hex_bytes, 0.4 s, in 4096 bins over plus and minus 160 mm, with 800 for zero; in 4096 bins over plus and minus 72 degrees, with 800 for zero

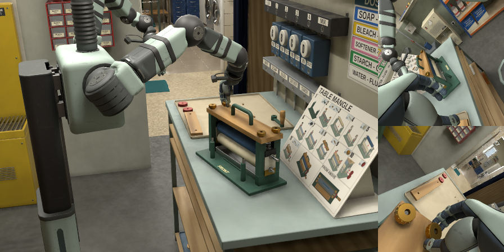R 118 547 1576, 0 100 0, -22 0 98, 22, tips 12 18 105, 20 54 106, 5 52 106, -8 34 55. L -140 463 1727, 2 100 0, -56 1 83, 37, tips 13 -14 104, 20 -64 105, 5 -64 105, -9 -34 55. Base. Camera 1605, -1 38 93, 100 3 0

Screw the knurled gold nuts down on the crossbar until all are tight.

8008008007FB7FE807F1C8098BB7C37F679D7DE8017CA7D68008027D68008008008008008008C4800800800800800800800800800800800800800800800
